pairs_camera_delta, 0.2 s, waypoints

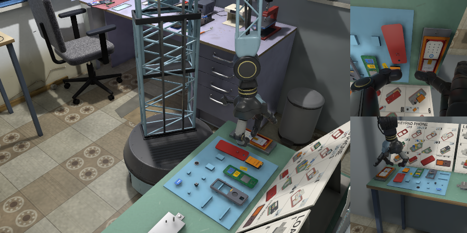R 263 78 1099, 16 86 48, 64 -46 61, 28, tips 0 -27 158, 30 121 161, 0 24 160, -30 125 157. Camera 798, 0 -79 -61

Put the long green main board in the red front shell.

position x=-7 y=+18 z=-24 rotation rx=+1.3 ry=-1.3 rz=+1.7 grip=-2 thumb thumb_x=+0 thumb_y=+1 thumb_z=+0 index index_x=+0 index_y=+4 index_z=-4 middle middle_x=+0 middle_y=-2 middle_z=-1 ring ring_x=+0 ring_y=-1 ring_z=+0
